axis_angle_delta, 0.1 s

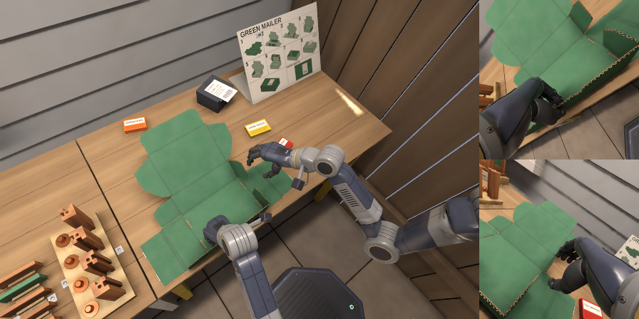R 560 -30 138, 24 23 -94, 94 20 29, 49, tips 15 15 125, 21 79 126, 4 79 126, -12 79 122, -28 81 109. L 478 178 46, -20 3 -98, -97 13 21, 0, tips 15 -39 124, 21 -52 125, 4 -52 124, -12 -49 122, -28 -50 110. Base. Camera 330 335 896, 33 -39 -86, -67 -74 7

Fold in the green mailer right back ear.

right position: -4.5 -3.0 -0.5; rotation: -0.38 -0.41 -0.83 13.2; gripper: 5.8; thumb: 0.0 -0.5 0.0; index: 0.0 0.4 0.0; middle: 0.0 0.4 0.0; ring: 0.0 0.5 0.0; little: 0.0 0.4 0.0
left position: -0.2 -0.1 -0.5; rotation: -0.36 0.93 0.00 0.5; thumb: 0.1 -2.7 -1.2; index: -0.1 1.5 -0.7; middle: 0.0 0.3 -0.2; ring: 0.1 0.8 -0.4; little: 0.0 0.0 0.0
base: 0.0 0.0 0.0
